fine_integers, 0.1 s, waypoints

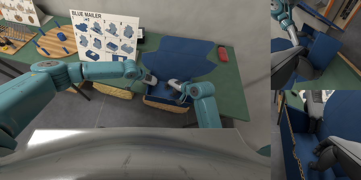R 392 -209 817, 0 0 -100, 92 39 0, 29, tips 15 25 124, 21 69 125, 4 69 125. L 445 -87 829, 39 -7 -92, 21 98 1, 25, tips 16 -30 124, 21 -70 125, 4 -69 125. Base. Head 0 63. Camera 121 1 1368, 45 0 -89, 0 -100 0
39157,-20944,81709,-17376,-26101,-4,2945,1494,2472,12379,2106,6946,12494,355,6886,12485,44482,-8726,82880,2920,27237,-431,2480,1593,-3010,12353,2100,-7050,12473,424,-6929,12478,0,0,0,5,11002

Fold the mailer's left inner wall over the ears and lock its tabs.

38817,-21289,80531,-17314,-25974,484,3039,1494,2472,12479,2036,7061,12563,452,6899,12525,44701,-8311,83458,2767,27292,-1189,692,1623,-4183,12039,2111,-6114,12283,424,-6529,12378,5,26,-3,0,10986
